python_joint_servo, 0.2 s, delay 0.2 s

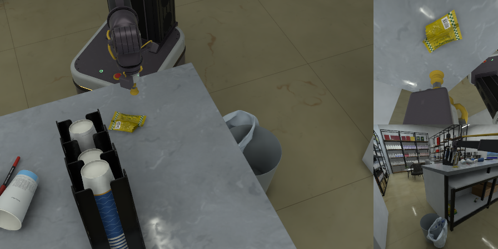R joints -35 100 232 299 0 -100 35, 861 577 1014, 0 0 -100, 0 -100 0, 40. Torso joints 528. Camera 1645 1105 2021, -57 -27 -78, -41 91 -2
arm.servo_j([-0.618, 1.748, 0.232, 0.299, 0.002, -1.750, 0.618])
arm.gripper.move(0.040)
torso.move(0.528)

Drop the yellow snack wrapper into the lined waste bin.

arm.servo_j([-0.592, 1.683, 0.236, 0.302, 0.000, -1.683, 0.592])
